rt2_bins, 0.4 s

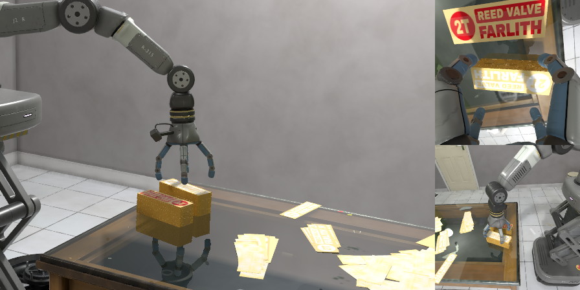R 506 210 84, 12 -3 -99, -43 90 -8, 109, tips 0 -61 124, 61 0 124, 0 61 124, -61 0 124. Camera 1223 -1218 554, -40 89 -24, 91 42 6

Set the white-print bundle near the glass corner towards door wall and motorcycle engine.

0 128 130 96 128 128 127 87 128 131 128 119 128 128 128 119 128 137 128 128
